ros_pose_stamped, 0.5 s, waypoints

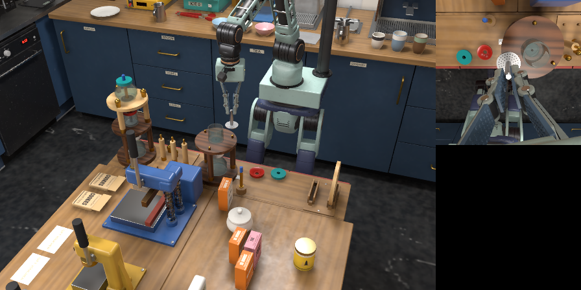R 501 -84 309, 0 1 -100, 28 -96 -1, 10. Base. Camera 1775 402 1172, -74 -31 -60, -37 93 -3
pose: {position: {x: 0.5014, y: -0.0839, z: 0.3090}, orientation: {x: -0.990, y: -0.140, z: -0.001, w: 0.004}}
gripper: {position: 0.0104}
base: {forward: 0.0000, left: 0.0000, turn_left: 0.000}

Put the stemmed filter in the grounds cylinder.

pose: {position: {x: 0.5137, y: -0.1415, z: 0.3030}, orientation: {x: -0.990, y: -0.141, z: 0.000, w: 0.001}}
gripper: {position: 0.0003}
base: {forward: 0.0002, left: -0.0002, turn_left: 0.000}
